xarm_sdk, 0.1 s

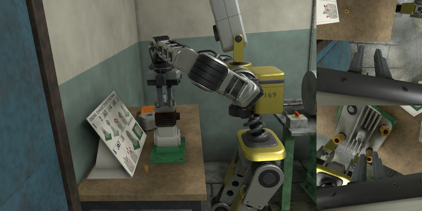R 330 -76 272, 0 0 -100, 68 -74 0, 13. L 330 208 312, 0 0 -100, -98 18 0, 22. Base. Camera 234 1195 616, 12 -95 -30, -99 -10 -8
right.set_servo_cartesian([329.8, -75.6, 272.2, 179.8, 0.0, 42.7])
right.set_gripper_position(101)
left.set_servo_cartesian([330.4, 207.7, 312.0, 179.7, 0.1, -100.5])
left.set_gripper_position(171)
base.move(0.0, 0.0, 0.0)

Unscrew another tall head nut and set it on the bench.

right.set_servo_cartesian([328.7, -85.2, 298.0, 180.1, 0.2, 39.9])
right.set_gripper_position(47)
left.set_servo_cartesian([330.0, 201.1, 312.5, 179.7, 0.1, -102.5])
base.move(-0.1, 0.0, 0.0)
